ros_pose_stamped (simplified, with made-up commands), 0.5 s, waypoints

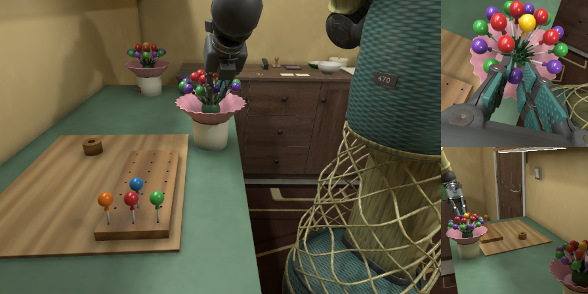R 582 -191 196, -20 -63 -75, -94 34 -4, 19. Camera 917 392 380, -46 -76 -46, -86 51 2
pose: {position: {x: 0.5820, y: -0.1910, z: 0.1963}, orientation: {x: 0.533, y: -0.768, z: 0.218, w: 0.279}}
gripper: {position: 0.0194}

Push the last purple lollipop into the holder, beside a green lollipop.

pose: {position: {x: 0.5815, y: -0.1929, z: 0.1941}, orientation: {x: 0.534, y: -0.768, z: 0.218, w: 0.279}}
gripper: {position: 0.0117}
